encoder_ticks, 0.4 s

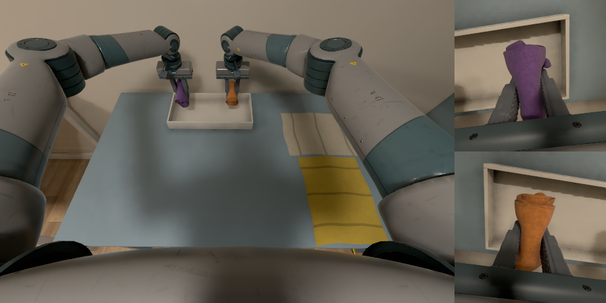R joints 84 3 -102 48 -92 72 -133, 791 -20 968, 12 0 -99, 1 100 0, 28. L joints 85 23 -102 61 88 -70 39, 791 204 969, 12 0 -99, 0 100 0, 30. Torso joints 840. Base. Head 0 58. Camera 128 1 1551, 53 0 -85, 0 -100 0
3002,2082,892,2589,1003,2866,530,28,3015,2309,886,2738,3050,1254,2492,30,840,0,0,2048,2048,2707

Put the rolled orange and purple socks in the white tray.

3004,2082,887,2591,1006,2863,532,27,3016,2309,883,2739,3052,1256,2493,29,799,0,0,2048,2050,2707
